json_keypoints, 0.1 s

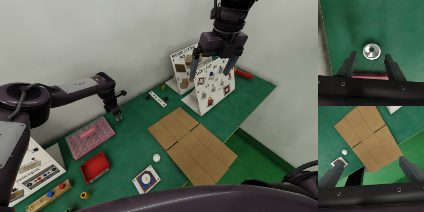R 445 -236 438, 0 0 -100, 0 -100 0, 110. L 610 176 45, 0 0 -100, -88 -47 0, 54. Base. Camera 132 -13 690, 62 -10 -78, -16 -99 0
{"right": {"points": [445.0, -235.7, 557.7, 444.9, -170.7, 437.7, 444.9, -300.7, 437.7]}, "left": {"points": [609.7, 176.6, 165.3, 576.9, 158.9, 45.4, 642.2, 193.9, 45.3]}, "base": [0.0, 0.0, 0.000]}

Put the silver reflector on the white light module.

{"right": {"points": [445.5, -236.0, 557.5, 445.3, -170.8, 437.6, 445.3, -300.8, 437.4]}, "left": {"points": [610.0, 175.2, 161.4, 577.4, 157.6, 41.4, 642.7, 192.6, 41.4]}, "base": [0.0, -0.3, 0.000]}
